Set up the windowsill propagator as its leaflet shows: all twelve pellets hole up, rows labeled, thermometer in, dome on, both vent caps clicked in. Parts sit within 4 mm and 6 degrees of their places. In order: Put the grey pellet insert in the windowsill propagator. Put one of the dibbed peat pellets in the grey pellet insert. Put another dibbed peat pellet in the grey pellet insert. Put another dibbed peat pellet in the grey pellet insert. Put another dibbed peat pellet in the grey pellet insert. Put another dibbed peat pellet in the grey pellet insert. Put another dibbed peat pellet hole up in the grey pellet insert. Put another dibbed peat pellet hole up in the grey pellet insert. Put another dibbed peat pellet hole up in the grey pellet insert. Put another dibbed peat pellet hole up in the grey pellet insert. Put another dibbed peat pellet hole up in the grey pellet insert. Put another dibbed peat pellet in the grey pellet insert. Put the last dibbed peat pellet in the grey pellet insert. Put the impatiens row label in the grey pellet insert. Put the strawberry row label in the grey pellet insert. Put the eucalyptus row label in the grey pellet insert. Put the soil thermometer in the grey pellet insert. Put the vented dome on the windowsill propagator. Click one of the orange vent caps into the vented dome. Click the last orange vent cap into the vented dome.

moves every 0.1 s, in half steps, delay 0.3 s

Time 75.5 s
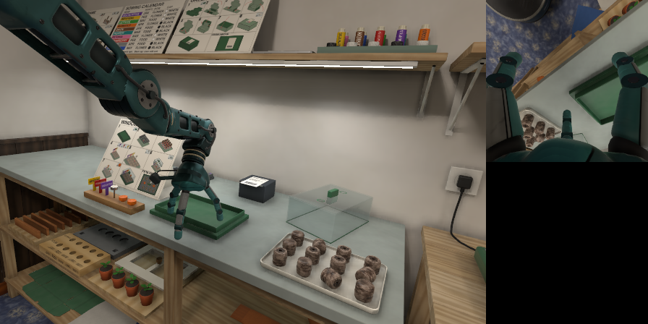C513 R470582425500600500515500599148t500416653i573542653m427542653e447500386

hold
R504498503500506496500t500506500i495497500m505497500
R512496505500514491500t500512500i490494500m510494500
R518492509501524484500t500511500i490494500m510494500
R521488512502530481500t500509500i491495500m509495500
R522486514503532479500t500506500i491495500m509495500
R525484514505532478500t500505500i491495500m509495500
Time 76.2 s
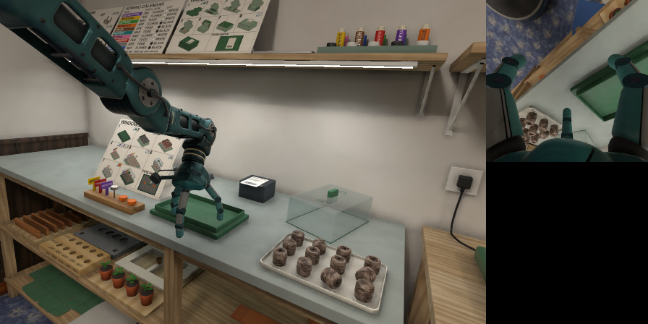C513 R471581425504600500521499598134t500425653i565538653m435538653e447500386

R525484514505534478500t500505500i491495500m509495500
R524482517507534479500t500507500i491495500m509495500
R524478517507534479500t500508500i491495500m509495500
R523478515508534480500t500508500i490494500m510494500
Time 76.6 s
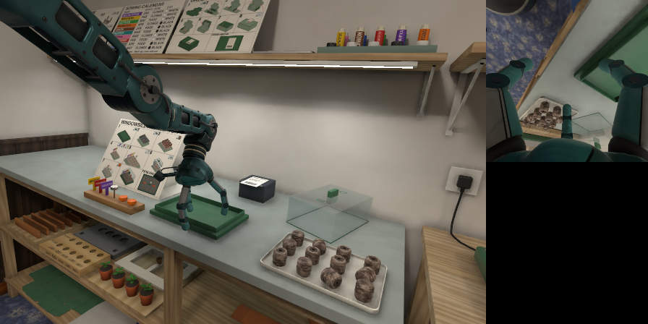C513 R477578428520598500543492590112t500433653i555532653m445532653e447498387

R522474518510532479500t500508500i490494500m510494500
R521474516510532479500t500508500i490494500m510494500
R519472515511534481500t500508500i490494500m510494500
R519470515514534482500t500508500i489494500m511494500
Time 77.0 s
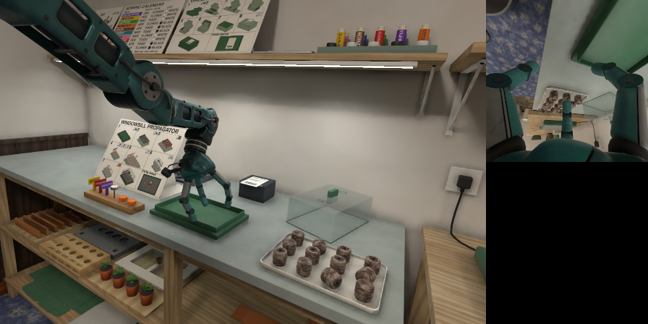C513 R482574431534594498561479576090t500442653i544525653m456525653e447497388

R515472513514534482500t500511500i495497500m505497500
R513472509512534483500t500512500i495497500m505497500
R512470510513536485500t500513500
R511468508514536487500t500504499i492495498m508495498
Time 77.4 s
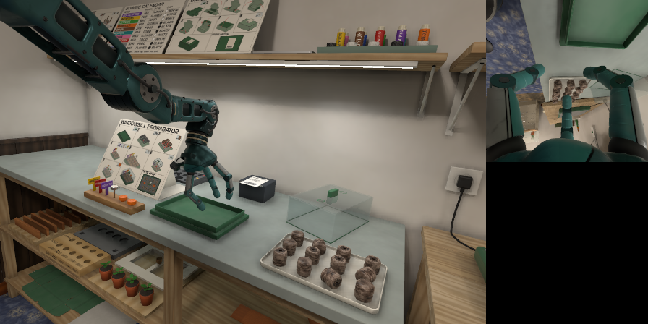C513 R486568434544589496573466560068t500451653i533519653m467519653e447498388

R508470507514536487500t500515495i479488491m521488491
R506470504513536489500t500503499i497498499m503498499
R502468504513536489500t500501501i506503502m494503502
R501468502515536490500
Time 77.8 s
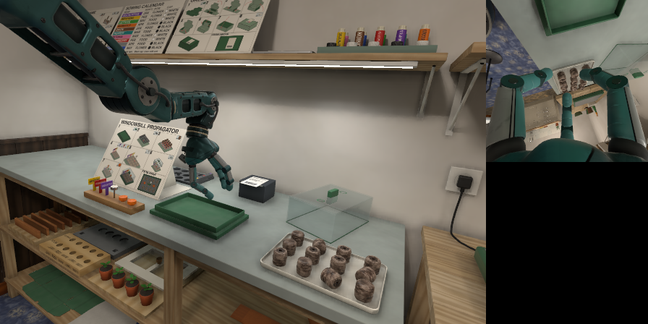C513 R489561436553584491581452533047t500465652i526515652m474515652e446499387

R498470501515536490500
R497470499514536493500
R493470499515536495500
R490470498515536495500
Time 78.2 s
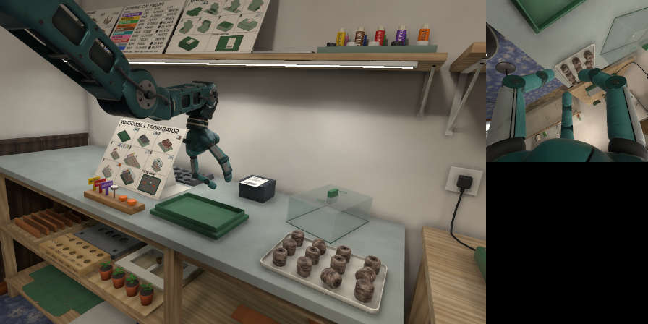C513 R490554437556581485583444506046t500468652i526515652m474515652e445500386

R487472497516536497500
R487472497514536497500
R485472496515538499500
R483470497516538501500
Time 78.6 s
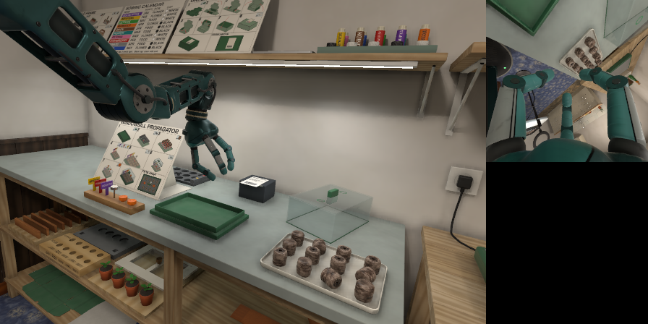C513 R488548436555581479578442479048t500467653i528516653m472516653e445503385

R480472496516536501500
R478472495516536501500
R473474495517536503500
R472474494519536506500
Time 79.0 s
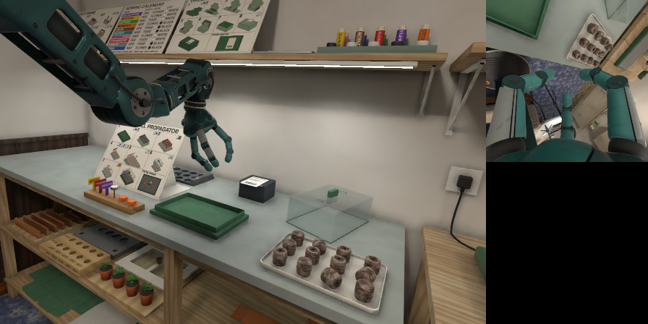C513 R484542436548584475569446452048t500467653i528516653m472516653e444504384

R472472494519536506500
R471472494517534507500
R467474496518534509500
R464474495519534511500
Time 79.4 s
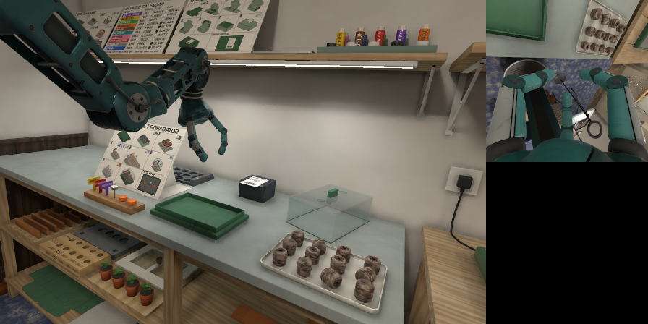C513 R479537434539588474555455429048t500467653i528516653m472516653e443507382

R463472493520534513500
R462472494518532514500
R462470494519532515500
R459470493520532517500
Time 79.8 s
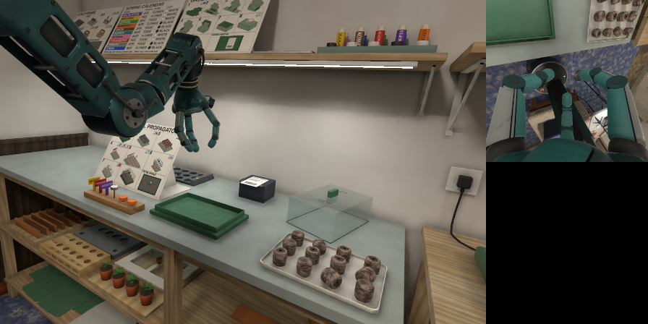C513 R471531434527594479538469413048t500467653i528516653m472516653e442509381

R458470492521530516500
R457470490520528517500
R460470491519524515500
R468476494515520513500
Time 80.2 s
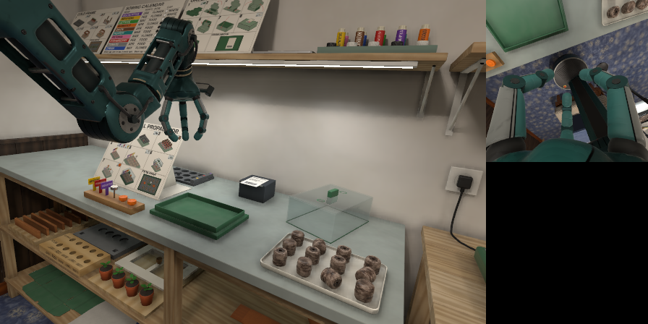C513 R463525432512599488519486403048t500467653i528516653m472516653e441511379

R480486496509512509500
R493494499503506505500
hold
R500500500
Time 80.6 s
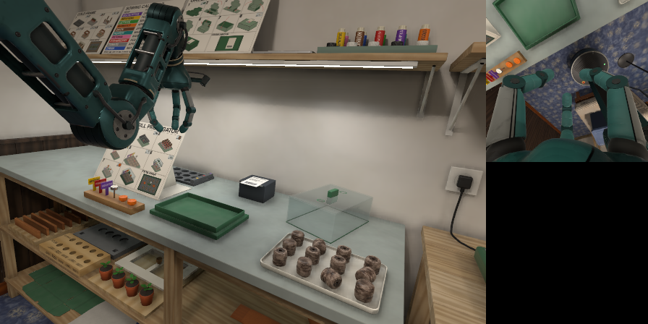C513 R455520431502600499505499400048t500467653i528516653m472516653e439514376

hold
B503500504
B512500513
B524501527
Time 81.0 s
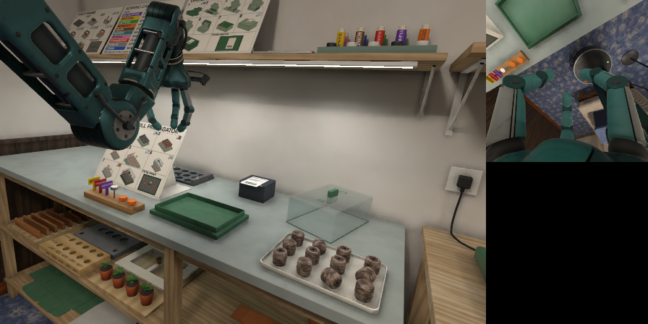C513 R454519431500600500502500400048t500467653i528516653m472516653e439514376

R500504509 B536501540
R498506514 B546502552
B554503561
B561504570
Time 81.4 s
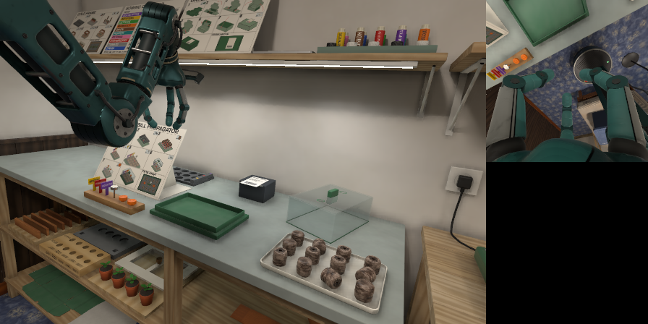C513 R448519438500600501508501400048t500467653i528516653m472516653e437514381

B566505574
R496500499 B569505577
B569505577
B567505574
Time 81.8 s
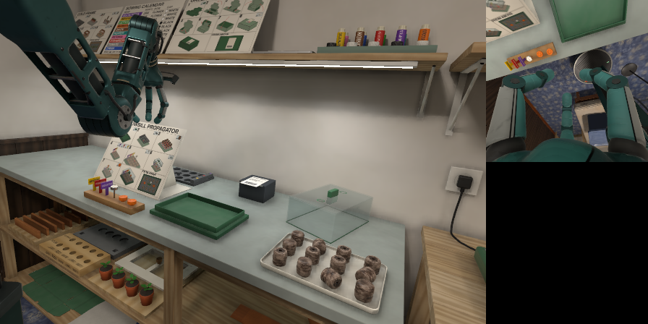C513 R425519466500600500525500403048t500467653i528516653m472516653e425514406

B563504570
B556504562
B548503554
B538502542
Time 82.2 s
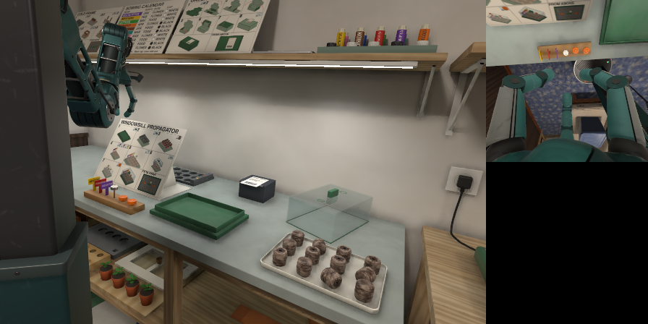C513 R393520490500600500544500410048t500467653i528516653m472516653e403514434

B527501528
B514501515
R509496495 B505501503
B500501493
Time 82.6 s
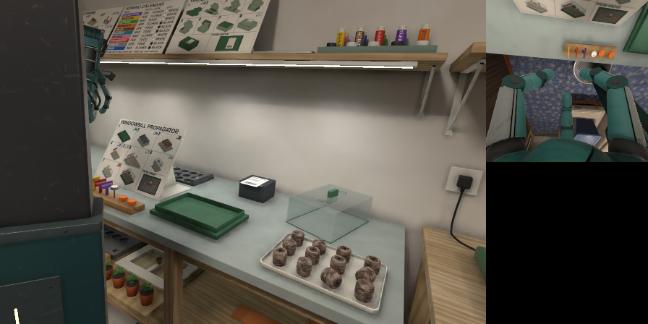C513 R364520505500600499558499418048t500467653i528516653m472516653e383514451

B499501483
B499501472
R499502504 B500501462
B500501452
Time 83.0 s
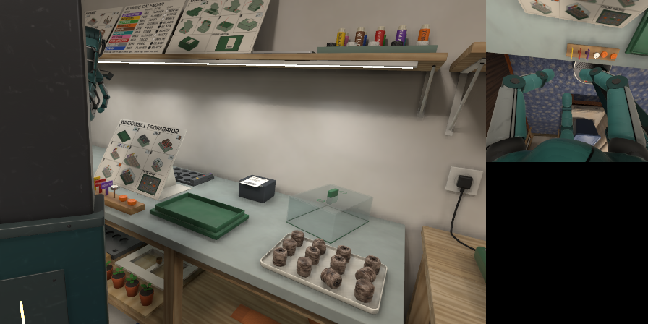C513 R362519508500600500559500419048t500467653i528516653m472516653e381514454

B500501444
R504498498 B500501436
B500501430
B500501425
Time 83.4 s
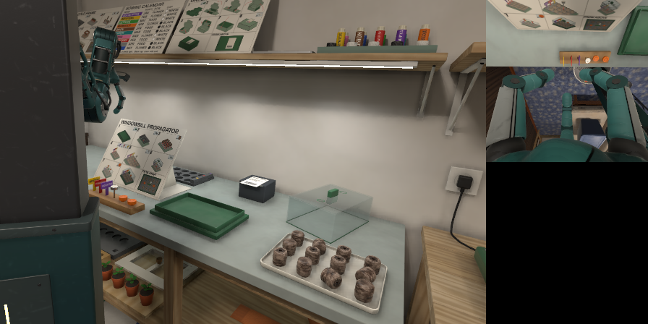C513 R377520512500600500549500413048t500467653i528516653m472516653e389514455

R500500502 B501501421
B501501417
B501501414
B500501414
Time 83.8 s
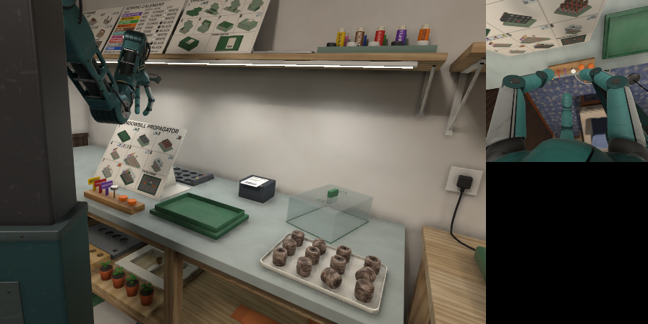C513 R405519513500600500530500405048t500467653i528516653m472516653e404514456

B500501415
B501501417
B501501421
B501501425
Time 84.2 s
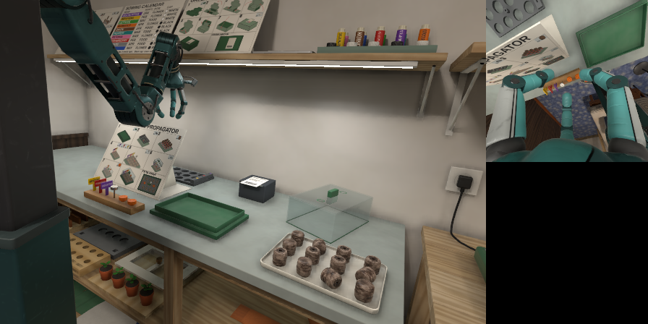C513 R438520509500600500506500400048t500467653i528516653m472516653e423514454

B501501430
B501501437
R499500498 B501501445
B501501453
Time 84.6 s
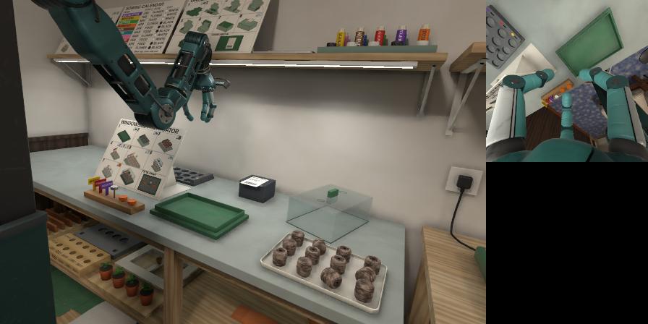C513 R466519497500600500484500401048t500467653i528516653m472516653e439514447

R497500500 B501501462
B500501471
R497500503 B500501482
B501501492
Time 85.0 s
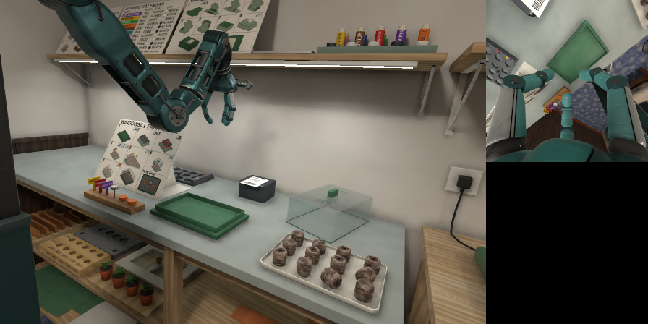C513 R484519486500600500469500405048t500467653i528516653m472516653e450514440

hold
R499500501
hold
hold
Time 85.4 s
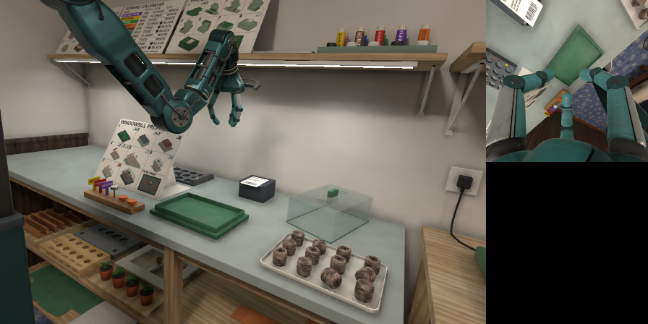C513 R488519482500600500464500407048t500467653i528516653m472516653e453514437

hold
B503500500
B511500500
B519500499
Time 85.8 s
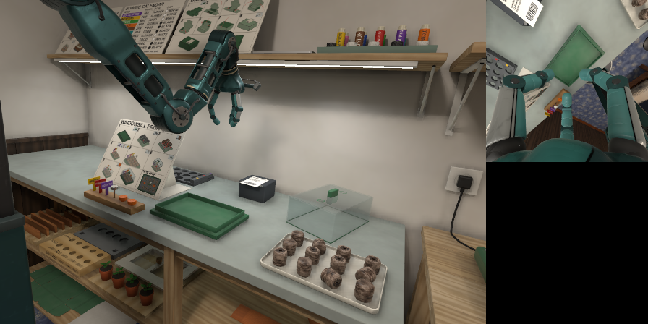C513 R488519483500600500464500407048t500467653i528516653m472516653e453514437

B519500495
B511500492
hold
hold
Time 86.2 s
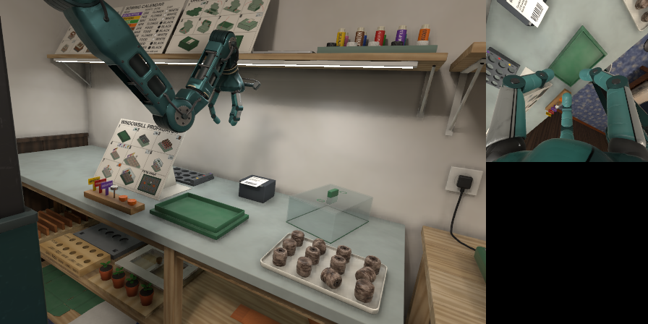C513 R488519486500600500466500406048t500467653i528516653m472516653e455514442

hold
hold
hold
hold
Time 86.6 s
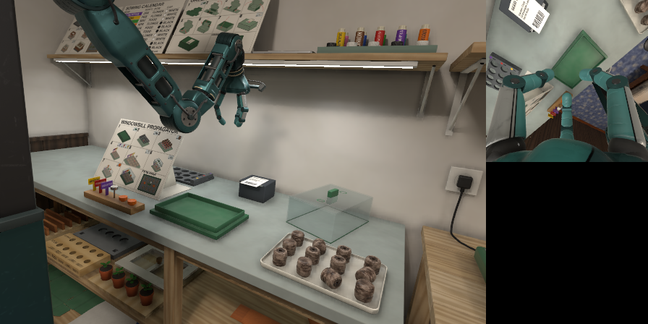C513 R492519488500600500464500407048t500467653i528516653m472516653e457514443

hold
hold
hold
hold
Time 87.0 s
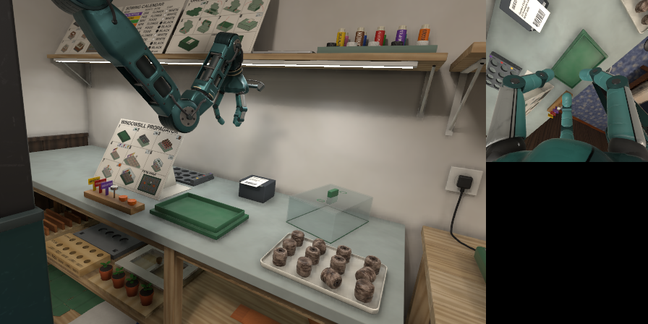C513 R492520489500600500464500407048t500467653i528516653m472516653e457514443

R499504501
R502512504e500510500
R501520501e501520501
R501528499e501530501
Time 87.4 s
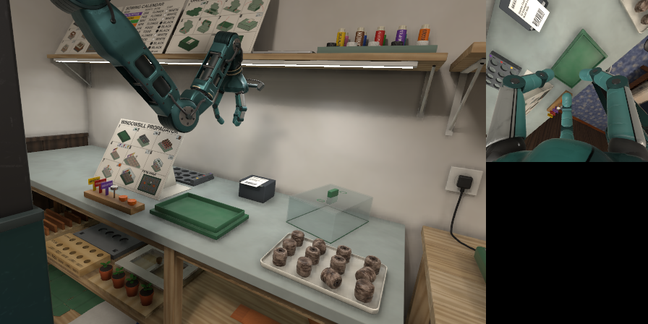C513 R491519488500600500464500407048t500467653i528516653m472516653e457514443

R500534497e500536500
R499544499e499542499
R499552501e496548496
R500552503e497548497
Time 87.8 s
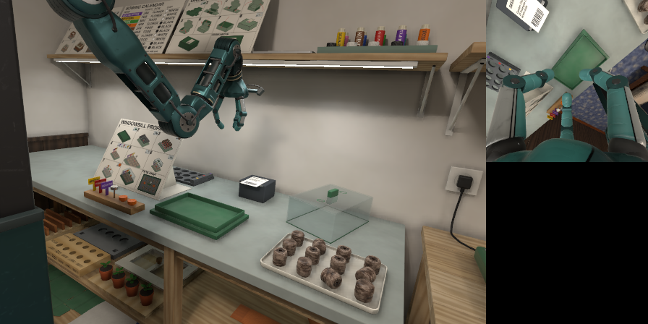C513 R492524489500600500464500407048t500467653i528516653m472516653e457518443

R500548500e499546499
R500544500e500544500
R500542500e500544500
R500544500e500544500
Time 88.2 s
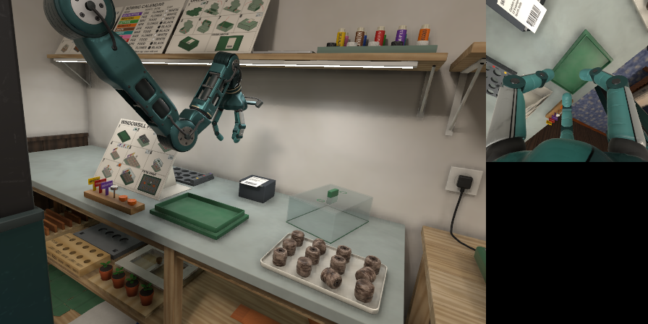C513 R491535489500600500464500407048t500467653i528516653m472516653e456527443

R500544500e500544500
R500544500e500544500
R500544500e500544500
R500542500e500542500
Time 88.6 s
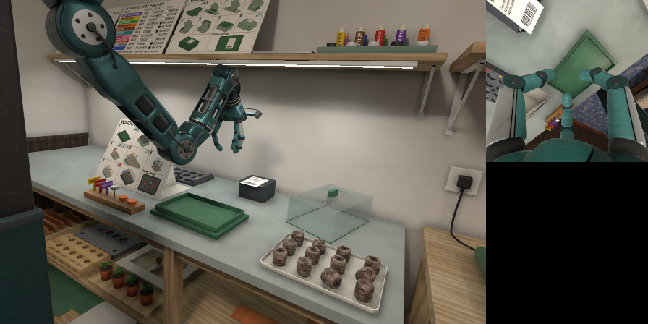C513 R491544489500600500464500407048t500467653i528516653m472516653e456536443

R500540500e500542500
R500542500e500542500
R500542500e500542500
R500540500e500542500
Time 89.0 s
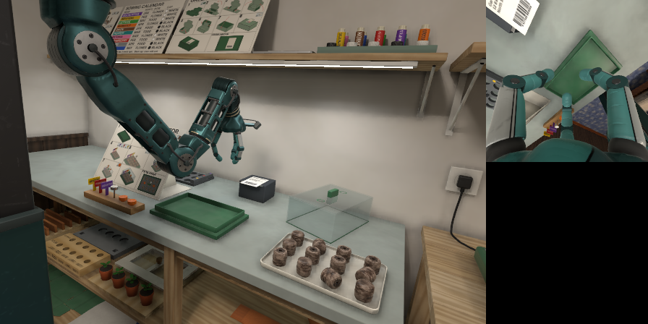C513 R491553489500600500464500407048t500467653i528516653m472516653e456545442

R500542500e500542500
R500540500e501542501
R499544499e500544500
R500544500e500544500
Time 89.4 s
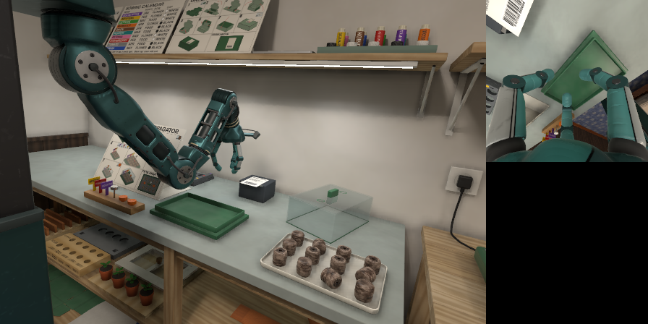C513 R491560489500600500464500407048t500467653i528516653m472516653e456554442

R500544500e500544500
R500542500e500544500
R500542500e500542500
R500542500e500542500
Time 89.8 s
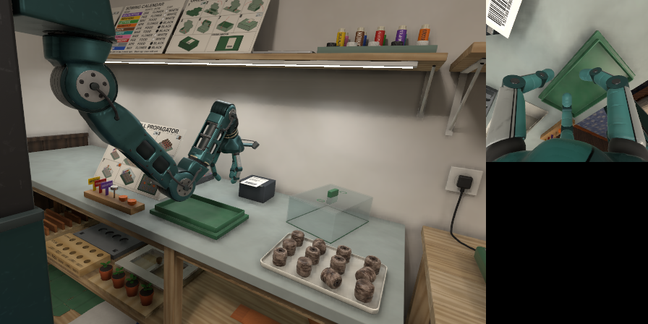C513 R491571489500600500464500407048t500467653i528516653m472516653e456563442

R500544500e500544500
R500542500e501544501
R500536500e503540503
R500528500e506534505
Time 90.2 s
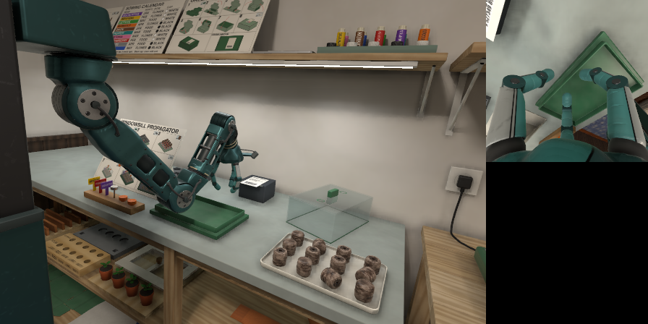C513 R491579489500600500464500407048t500467653i528516653m472516653e456572443

R500520500e503524503
hold
R500502500
hold
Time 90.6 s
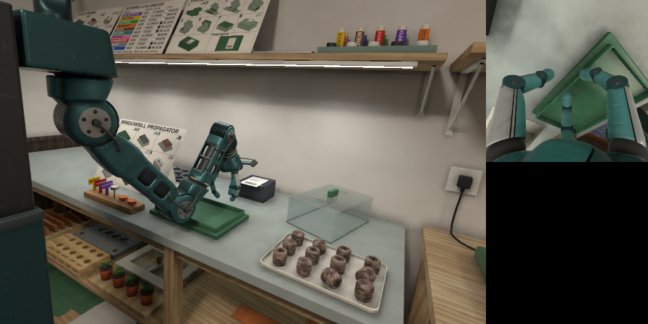C513 R491587489500600500464500407048t500467653i528516653m472516653e457580443

hold
hold
R496494510499490499500
R493486523497478495500
